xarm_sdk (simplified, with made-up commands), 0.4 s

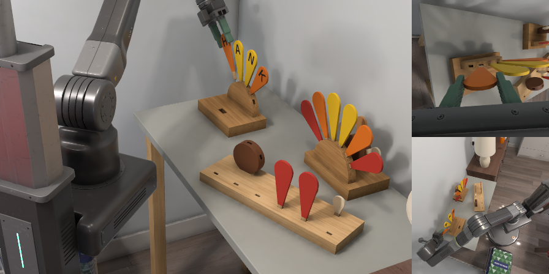R 719 -82 207, -22 -55 -80, -52 -63 58, 50. Base. Camera -984 -744 934, 79 34 -51, 40 -92 1
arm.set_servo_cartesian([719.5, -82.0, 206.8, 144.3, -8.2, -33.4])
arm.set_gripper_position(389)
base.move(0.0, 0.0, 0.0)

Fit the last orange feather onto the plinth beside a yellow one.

arm.set_servo_cartesian([713.1, -91.8, 192.0, 144.9, -7.9, -33.4])
arm.set_gripper_position(312)
